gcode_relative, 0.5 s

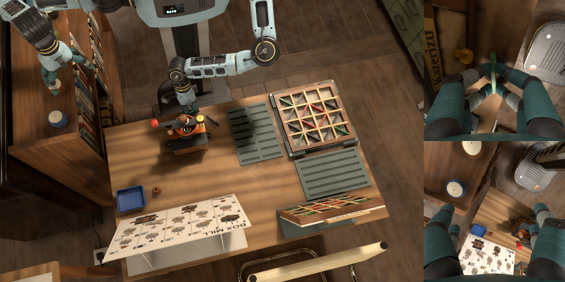R 286 -395 353, 0 0 -100, -50 87 0, 112, tips 19 -66 131, 19 66 131, -19 66 131, -19 -66 131. L 326 -57 11, 30 6 -95, -93 -18 -31, 0, tips 19 6 130, 19 -10 130, -19 -8 130, -19 8 130. Base. Camera 930 -83 1232, -35 6 -93, 22 97 -2

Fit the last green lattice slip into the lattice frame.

T2 G91 G1 X0.1 Y-0.3 Z13.2
T2 M100 (index) 0.0 -0.5 1.0
T2 M100 (middle) 0.0 0.4 1.1
T2 M100 (ring) 0.0 0.4 1.0
